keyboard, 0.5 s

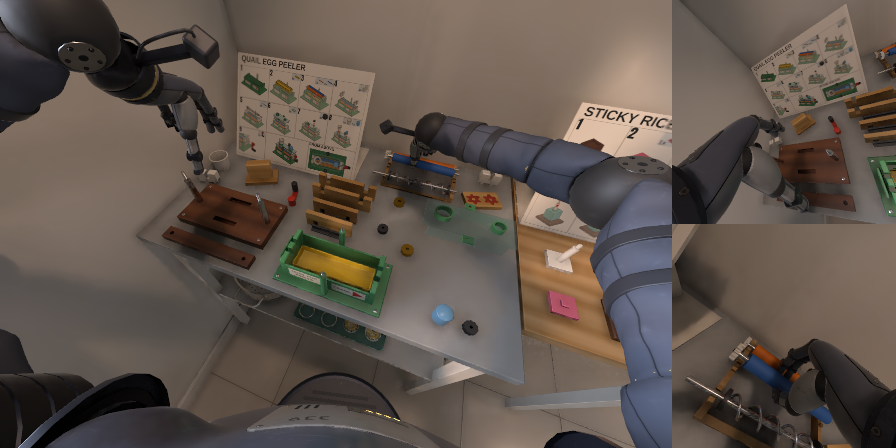R 235 479 610, 5 99 13, 33 -14 93, 19, tips 15 30 124, 23 64 125, 6 64 125, -10 40 61, -21 39 55. L -223 259 372, 0 100 0, 6 0 -100, 96, tips 15 12 123, 24 -105 124, 6 -106 125, -10 -40 66, -21 -39 60. Base. Head 6 52. Camera 541, 0 79 61, 100 0 0

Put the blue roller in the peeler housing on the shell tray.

R> a29 r37 s46 k1 q24 l5 x15 ring 0 1 -4 little -1 1 -3
